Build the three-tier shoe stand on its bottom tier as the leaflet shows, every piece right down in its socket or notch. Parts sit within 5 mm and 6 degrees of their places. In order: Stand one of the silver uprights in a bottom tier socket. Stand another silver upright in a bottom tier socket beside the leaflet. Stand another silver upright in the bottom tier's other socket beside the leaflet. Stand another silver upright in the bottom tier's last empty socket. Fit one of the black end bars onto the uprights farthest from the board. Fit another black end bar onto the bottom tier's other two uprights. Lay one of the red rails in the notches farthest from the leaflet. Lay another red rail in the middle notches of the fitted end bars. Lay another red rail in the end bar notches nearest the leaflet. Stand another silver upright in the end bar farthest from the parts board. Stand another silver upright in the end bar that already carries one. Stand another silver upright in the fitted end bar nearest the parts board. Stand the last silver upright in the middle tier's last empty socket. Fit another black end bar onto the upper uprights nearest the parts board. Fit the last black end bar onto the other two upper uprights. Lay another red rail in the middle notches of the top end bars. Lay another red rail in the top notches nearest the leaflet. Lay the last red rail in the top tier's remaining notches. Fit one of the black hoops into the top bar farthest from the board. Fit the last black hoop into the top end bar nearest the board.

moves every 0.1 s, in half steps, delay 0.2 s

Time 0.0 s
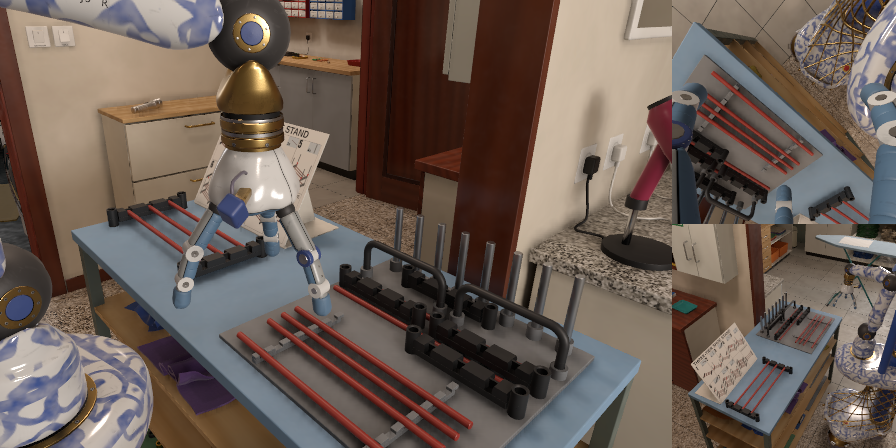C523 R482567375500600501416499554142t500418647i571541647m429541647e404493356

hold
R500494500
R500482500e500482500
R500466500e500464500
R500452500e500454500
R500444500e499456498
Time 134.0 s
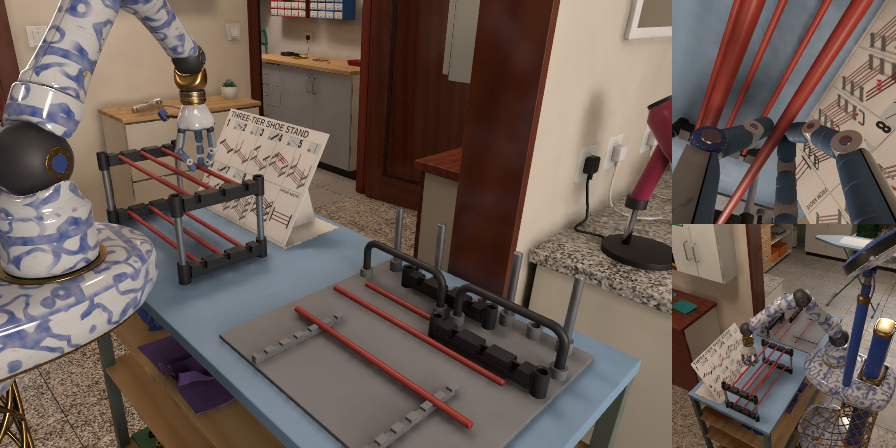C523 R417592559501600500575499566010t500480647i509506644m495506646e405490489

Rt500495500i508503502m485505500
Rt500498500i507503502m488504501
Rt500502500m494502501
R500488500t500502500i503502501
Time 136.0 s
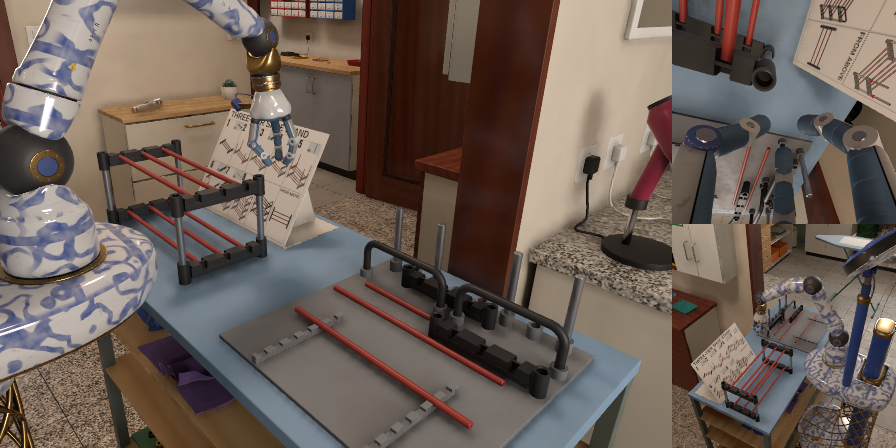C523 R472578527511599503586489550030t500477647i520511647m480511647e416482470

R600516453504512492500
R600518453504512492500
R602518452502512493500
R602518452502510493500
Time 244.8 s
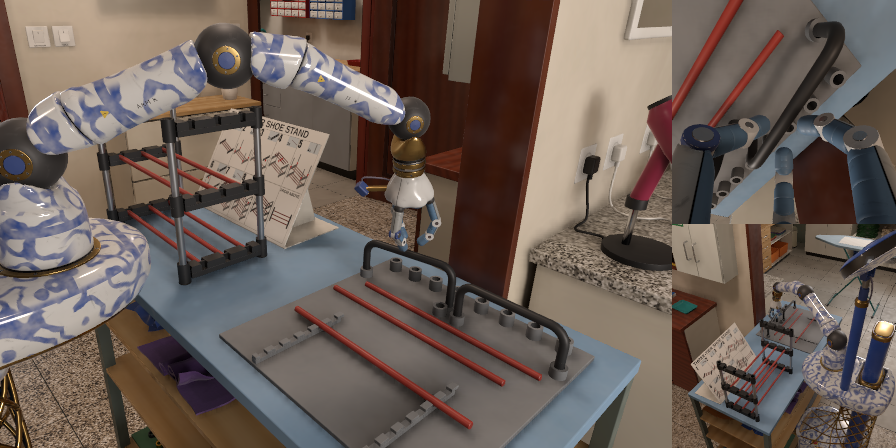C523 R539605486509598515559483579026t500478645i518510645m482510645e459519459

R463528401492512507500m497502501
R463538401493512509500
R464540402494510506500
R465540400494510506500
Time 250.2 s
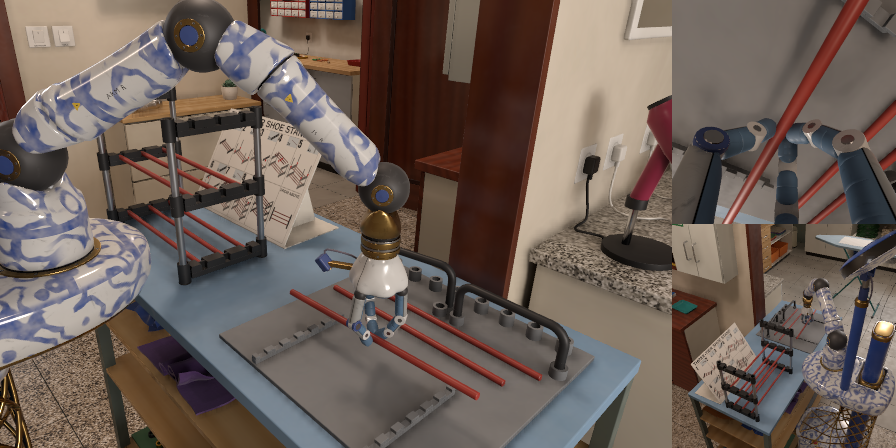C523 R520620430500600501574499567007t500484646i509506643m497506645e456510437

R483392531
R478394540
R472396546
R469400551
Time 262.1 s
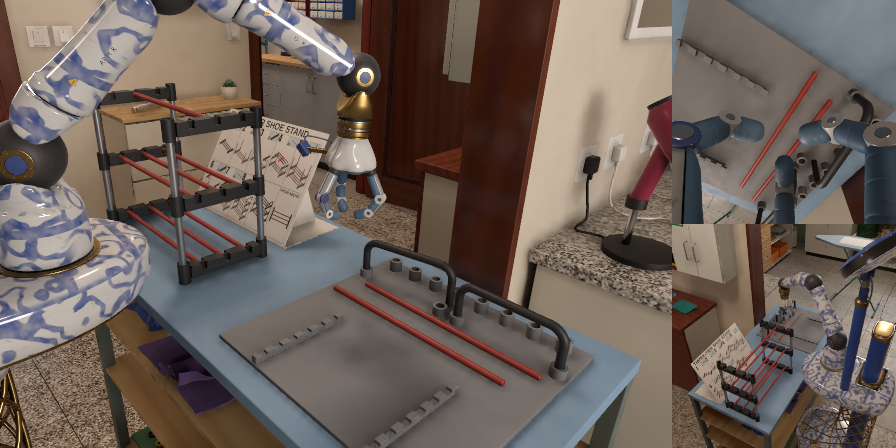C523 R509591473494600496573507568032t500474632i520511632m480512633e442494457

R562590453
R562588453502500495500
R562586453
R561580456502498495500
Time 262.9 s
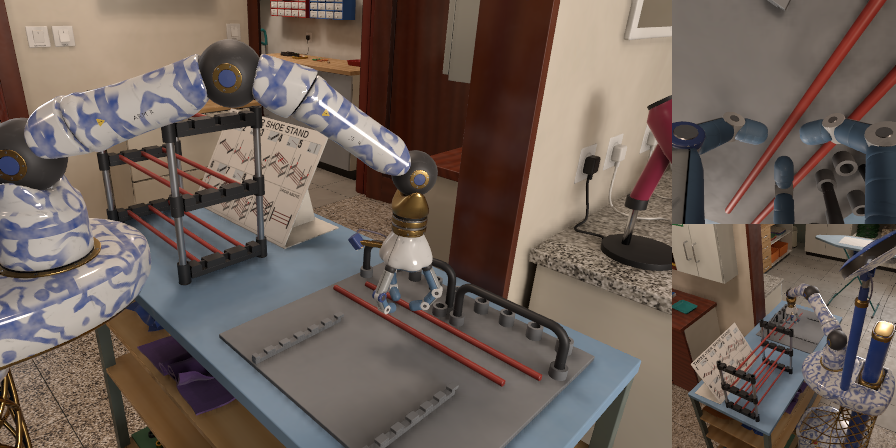C523 R534626453497600499573503569032t500476632i521512632m479512633e464526448

R501500502
hold
R501502502
R507518508503502497500
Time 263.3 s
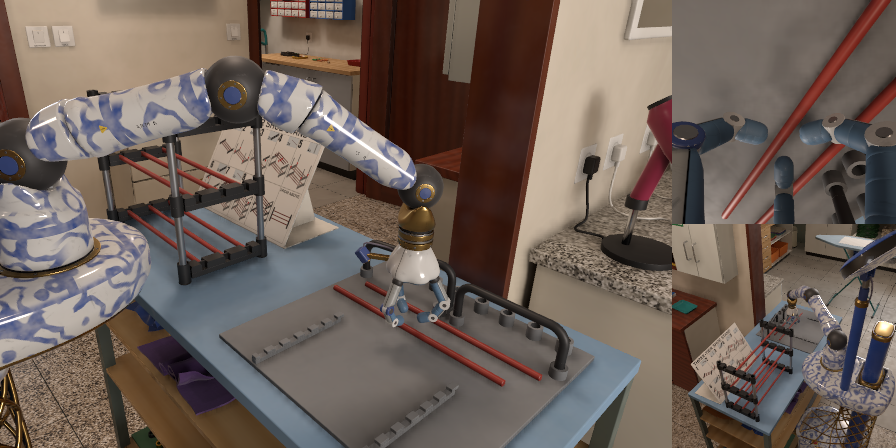C523 R536629452499600499573501569032t500476632i521512632m479512633e465529447

R513534512505504496500
R512540509
R505534502
R500520500
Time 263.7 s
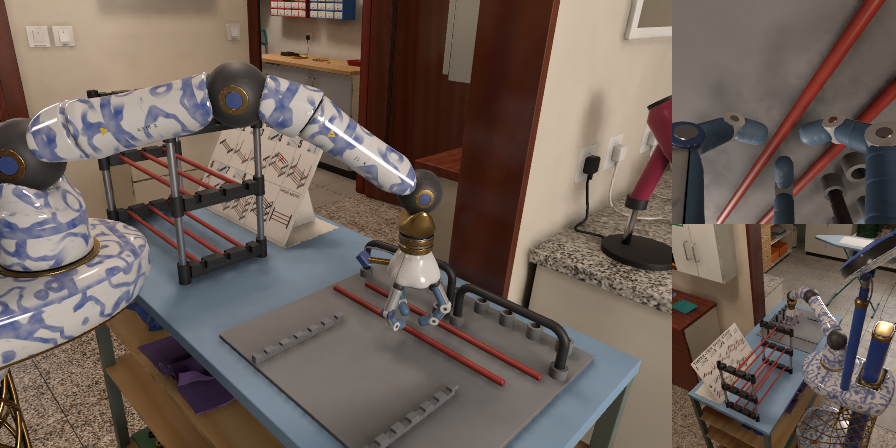C523 R538633453501600501574499568032t500476632i521512632m479512633e466532447

hold
hold
Rt500502500i498499500m502499500
Rt500505500i496498500m504498500
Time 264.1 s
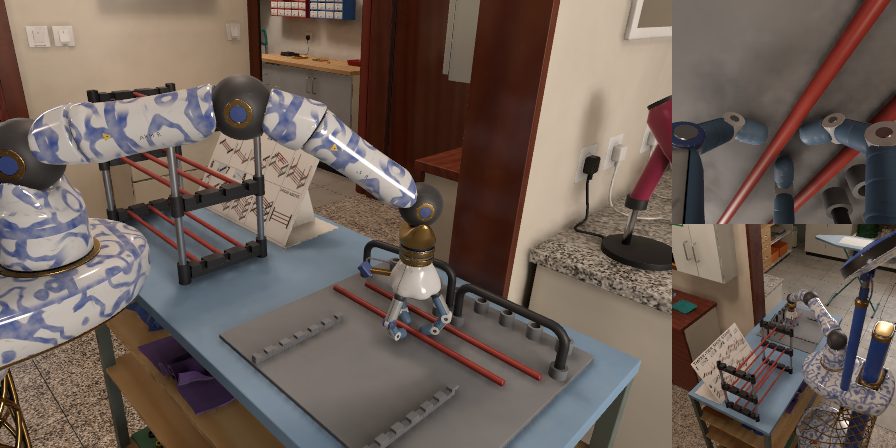C523 R539637453501600501574498567032t500476632i521512632m480512632e467536447

hold
Ri496498500m504498500
Rt500503501i496498501m504498501
Rt500503501m504498501
Rt500503500i496498500m504497500
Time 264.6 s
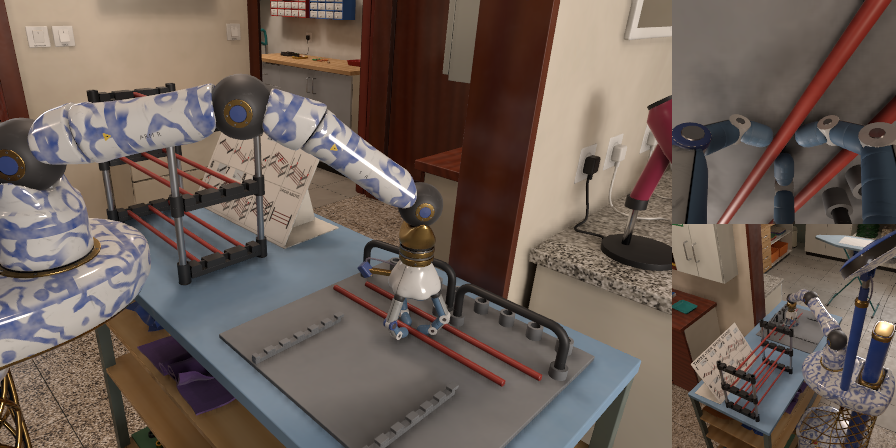C523 R538637453501600501574498567023t500481632i516510632m484510632e467536447

Rt500504500i496497500m505497500
Rt500499500i496497500
Ri496497500m505497500
Ri495497499m505496499
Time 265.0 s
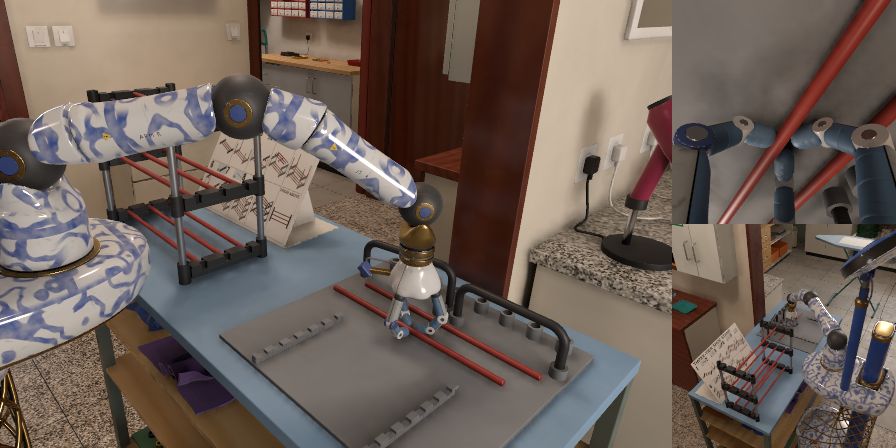C523 R538637453501600501574498567015t500483633i513508633m487508633e467536447

Ri495497499m505497499
Ri495497500m505497500
Ri496497500m505497500
Ri495497500m505496500
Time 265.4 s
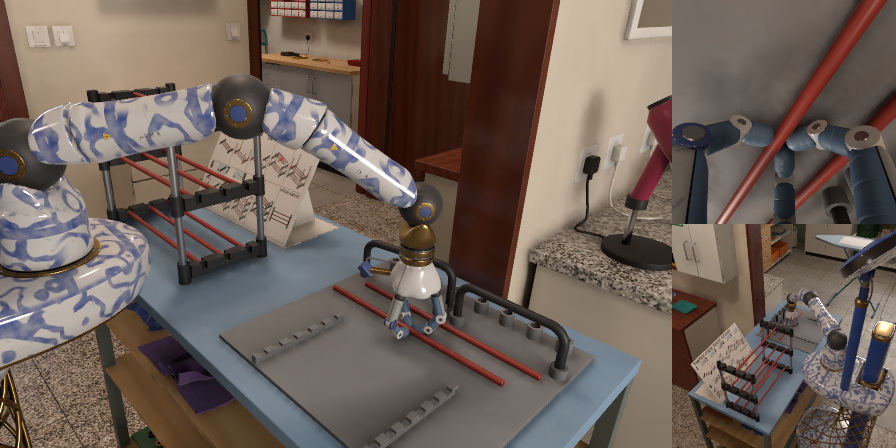C523 R539637453501600502574498567011t500481633i509506633m491506633e467536447

Rt500505498i496497496m504497496
Rt500511494i489493490m511493490
Rt500516490i483490483m517490483
R500502500t500516490i482489482m518489482
R501490502t500516490
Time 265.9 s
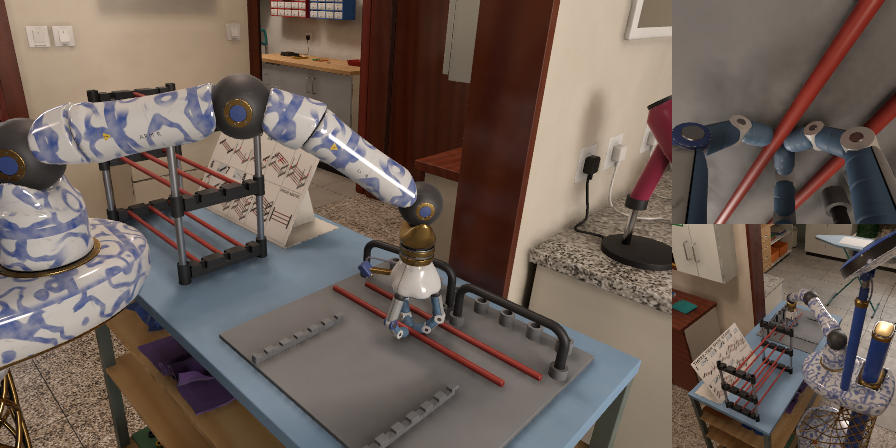C523 R539637453501600502574498567007t500481633i507505633m493504633e467536447

R501480502i483489484
R500472500
R499472498
R500472500
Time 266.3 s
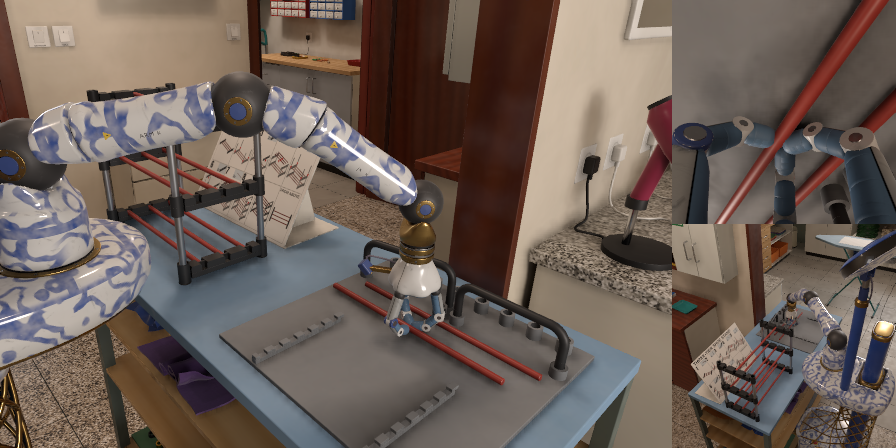C523 R538635453501600502574498567005t500483632i505504632m494504632e466534447

R500472500
R500482500
hold
hold
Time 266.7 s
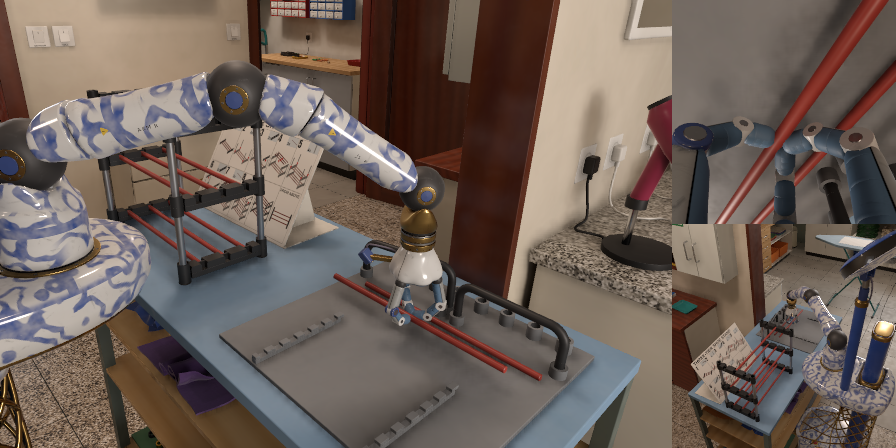C523 R538629453501600502574498567005t500483632i505504632m495504632e465531447

R500498500
R500494500
R499474503
R494448508
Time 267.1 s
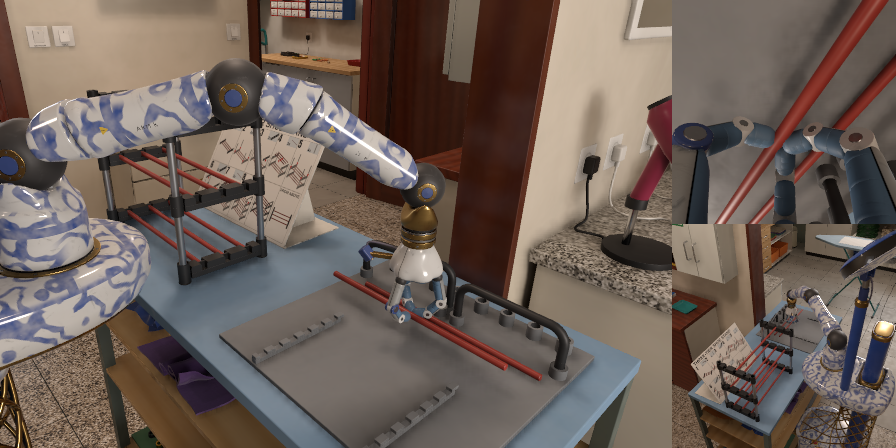C523 R538629453501600502574498567005t500483632i505504632m495504632e465530447

R486422522
R476406536
R470402548
R463404557
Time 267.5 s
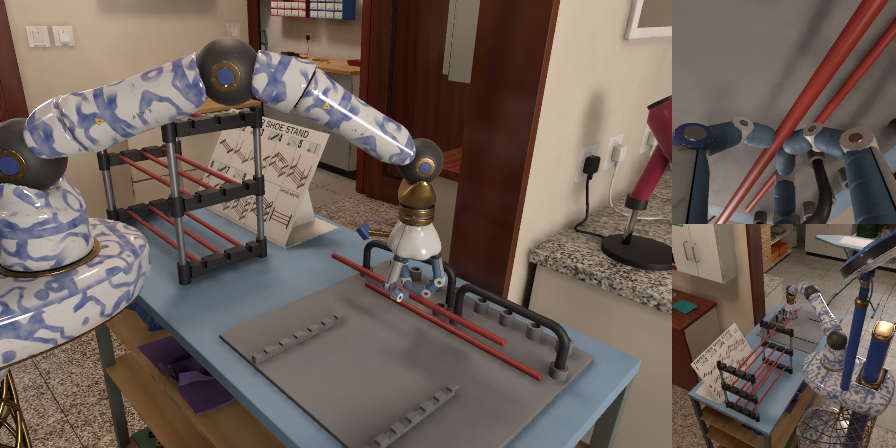C523 R537617456501600501574498567005t500483632i505504632m494504632e463523448

R458412563501500502500
R456416568
R454420573
R452424574
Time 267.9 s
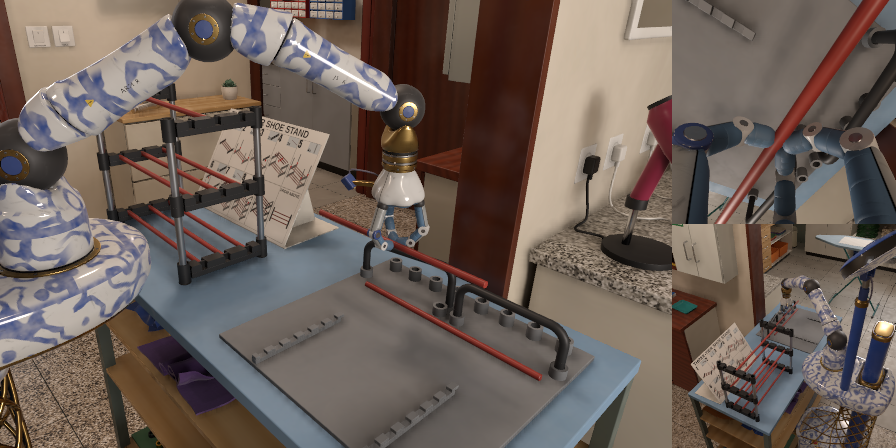C523 R529598468501600502574498568005t500483632i505504632m495504632e454508453

R449426577501500502500
R449430577
R446432576
R444434577
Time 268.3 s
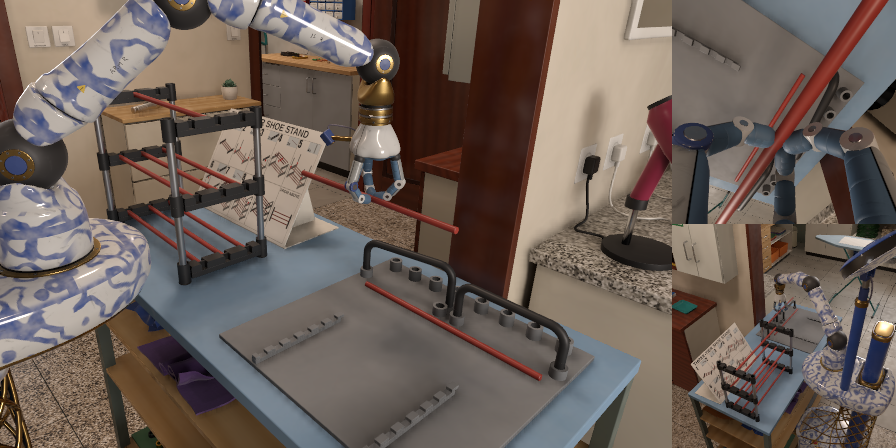C523 R518582484501600502574498568005t500483632i505504632m494504632e445498458

R442438577
R439440581
R438442577
R436444577
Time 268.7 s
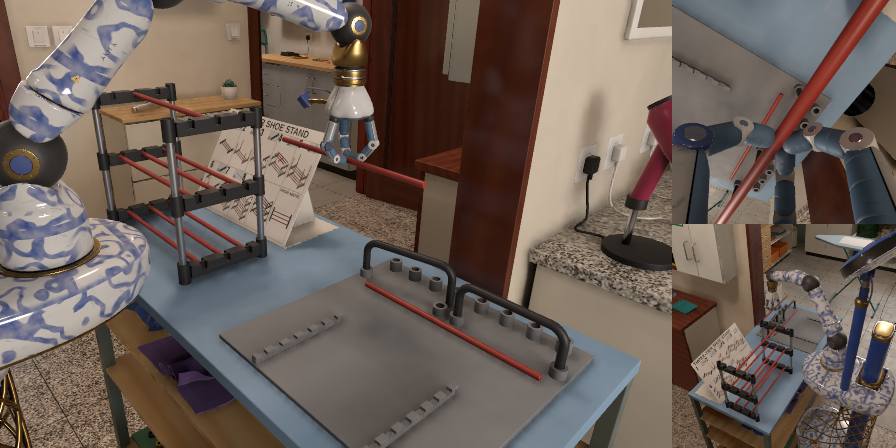C523 R506569500501600501574498568005t500483632i505504632m494504632e435491463

R433448576503502501500
R430450579
R427454576501500502500
R424456575
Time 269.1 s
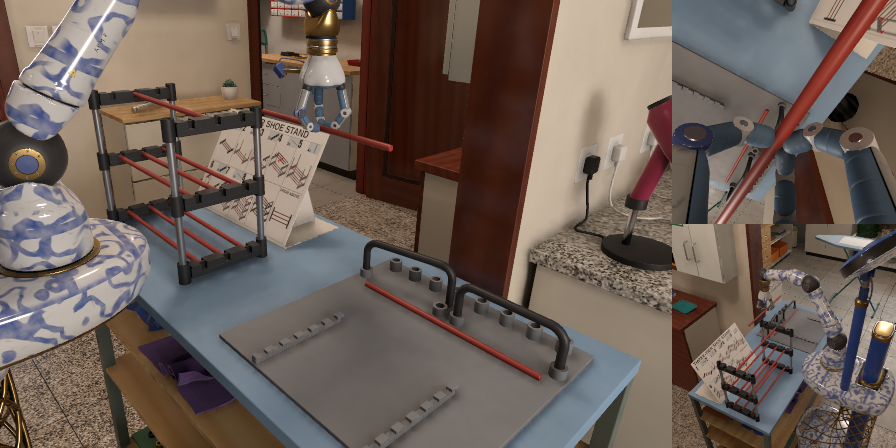C523 R492557516501600502574498567005t500483632i505504632m494504632e427486468

R422460574
R417462573
R414468570
R412472569
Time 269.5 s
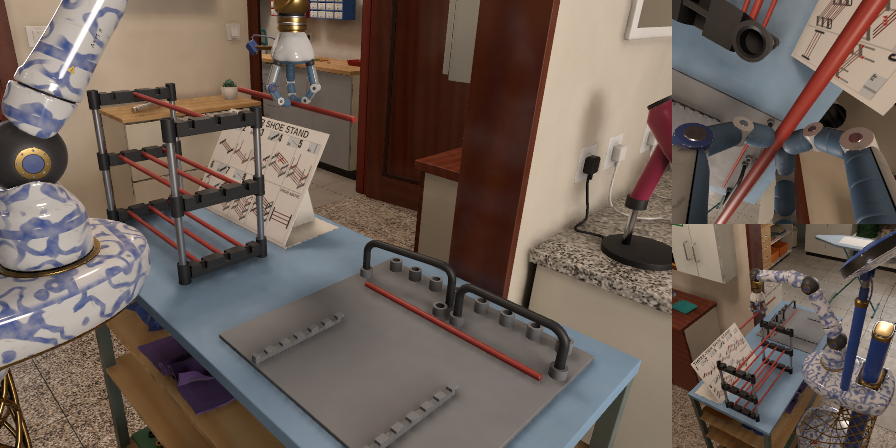C523 R476548531500600502574498567005t500483632i505504632m495504632e420484472

R409478568
R406484564503500501500
R402490559
R401494556
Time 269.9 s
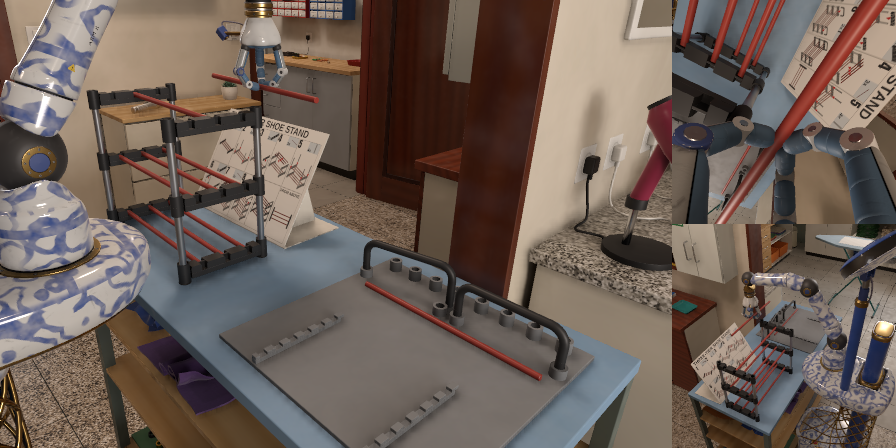C523 R457543545500600502574499567005t500483632i505504632m495504632e413483476

R398502553
R398510548
R399518539501500502500
R409524532
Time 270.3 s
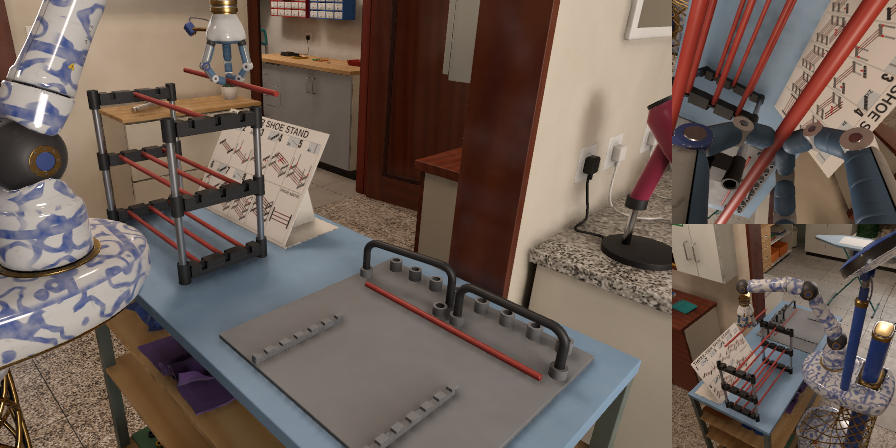C523 R436543556500600502574499567005t500483632i505504632m495504632e407482480

R436526518
R462524511
R482514504
hold
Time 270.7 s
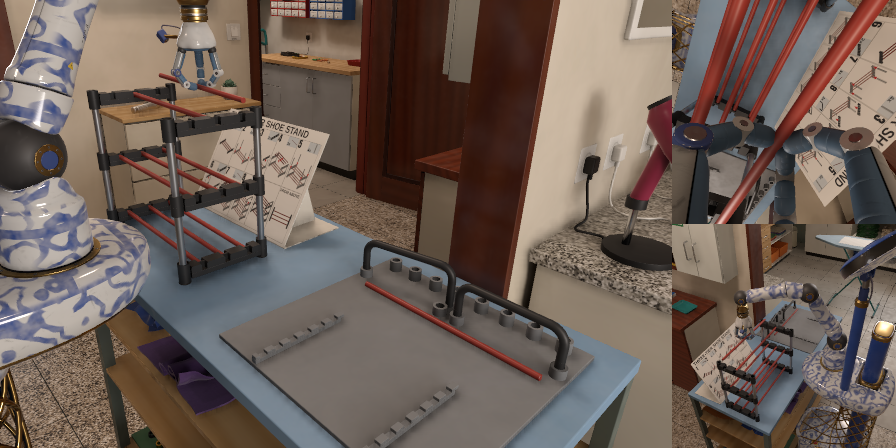C523 R420548562500600502574499567005t500483632i505504632m495504632e401482482

R499500498
hold
hold
R499500496
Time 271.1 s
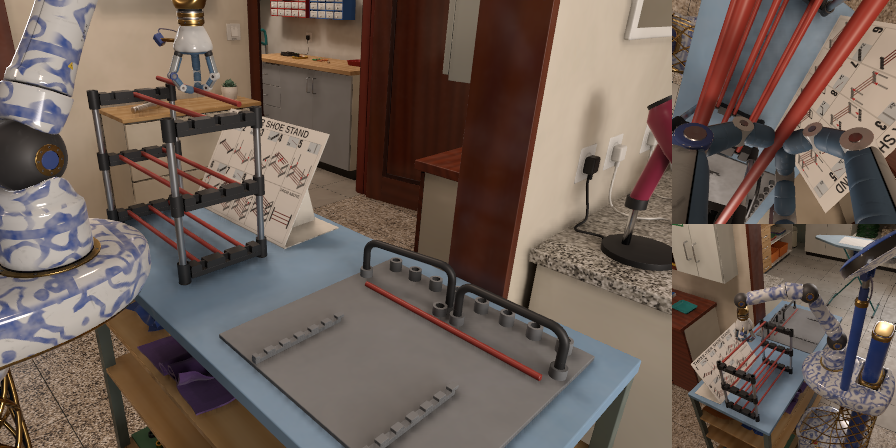C523 R418549562499600502574499567005t500483632i505504632m495504632e401482482

R497500491
R494500489500498500500
R494500489
R495502491
R498504494
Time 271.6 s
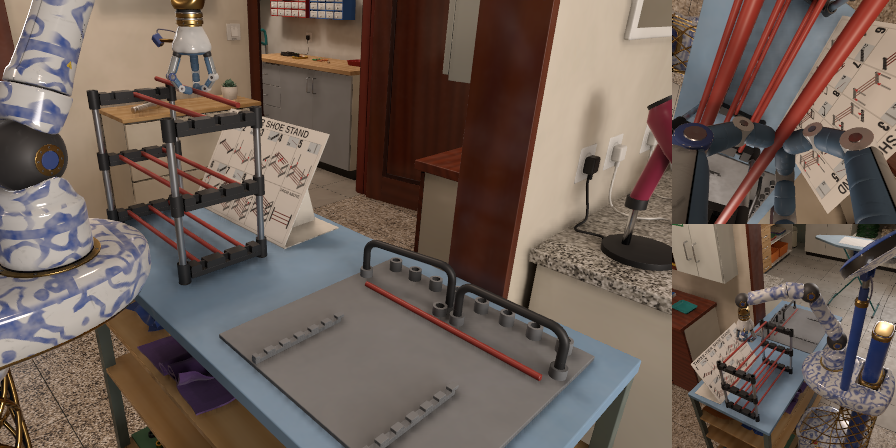C523 R418549561499600502574499568005t500483632i505504632m495504632e400481481

R499508498501500502500
R500510500
R500512500503500501500
R499512498503500501500
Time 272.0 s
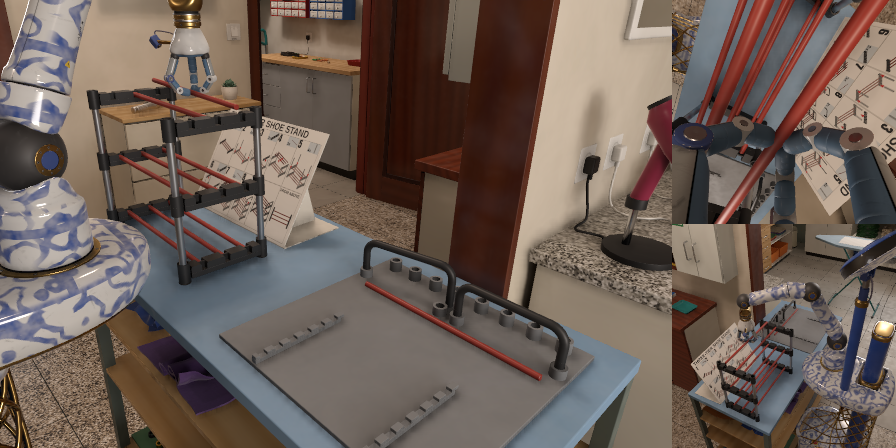C523 R417550560499600502573499568005t500483632i505504632m495504632e400481480

R499510498
R503508497
R506506494
R506506494
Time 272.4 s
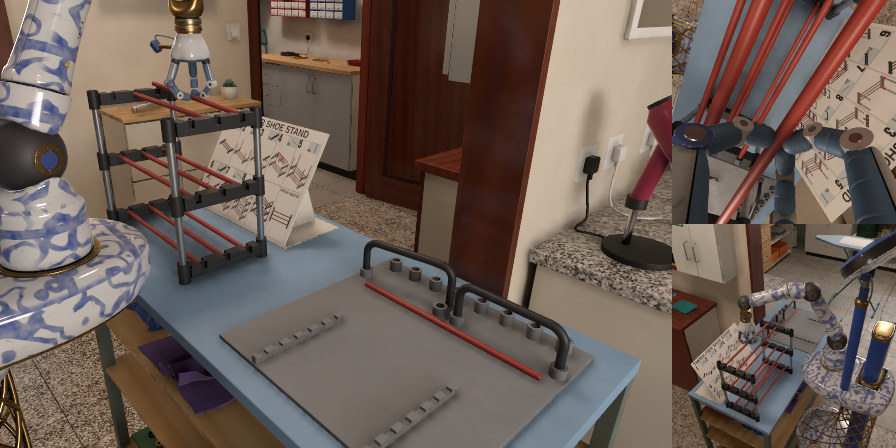C523 R417553560498600504573499568005t500483632i505504632m495504632e400480479

R503506497499500498500
R500510500497500497500
R498510501497500497500
R498510501497500497500
